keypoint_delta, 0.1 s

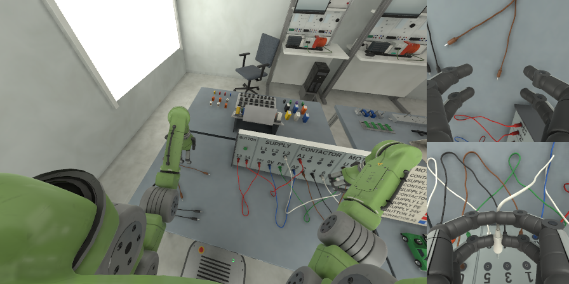R 548 609 245, -1 100 0, -97 -1 25, 0, tips 19 -7 129, 18 4 128, -18 11 131, -18 -12 132. L -130 607 421, 0 100 0, 14 0 99, 68, tips 18 42 144, 18 -42 144, -18 -42 144, -18 42 144. Base. Head 14 50. Camera 1663, 0 77 64, 100 0 0

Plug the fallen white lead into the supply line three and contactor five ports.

R500500500t500506495i500491494m500482490r500519489 L500500500499500495500500504i500500500m500500500r500500500 B505493500
